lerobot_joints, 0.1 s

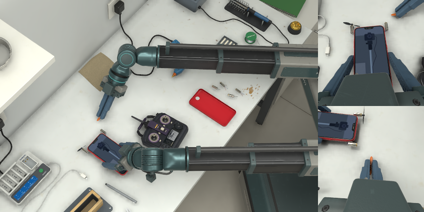R joints 9 161 175 33 -69 -61, 883 -178 16, 44 45 -78, 71 -70 -1, 5. L joints -6 137 162 28 -59 -46, 855 -18 20, 46 -46 -76, -71 -71 0, 78. Torso joints 463. Camera 862 709 1636, -10 -48 -87, -99 14 3
{"right_j1.pos": 9.0, "right_j2.pos": 160.9, "right_j3.pos": 174.6, "right_j4.pos": 33.5, "right_j5.pos": -68.5, "right_j6.pos": -60.7, "right_grip.pos": 6, "left_j1.pos": -6.4, "left_j2.pos": 136.6, "left_j3.pos": 161.6, "left_j4.pos": 28.2, "left_j5.pos": -59.4, "left_j6.pos": -46.3, "left_grip.pos": 98, "t1.pos": 463.2}

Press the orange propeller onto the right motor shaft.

{"right_j1.pos": 9.0, "right_j2.pos": 160.5, "right_j3.pos": 174.2, "right_j4.pos": 33.5, "right_j5.pos": -68.4, "right_j6.pos": -60.8, "right_grip.pos": 9, "left_j1.pos": -6.5, "left_j2.pos": 136.5, "left_j3.pos": 161.5, "left_j4.pos": 28.1, "left_j5.pos": -59.4, "left_j6.pos": -46.3, "left_grip.pos": 85, "t1.pos": 463.2}
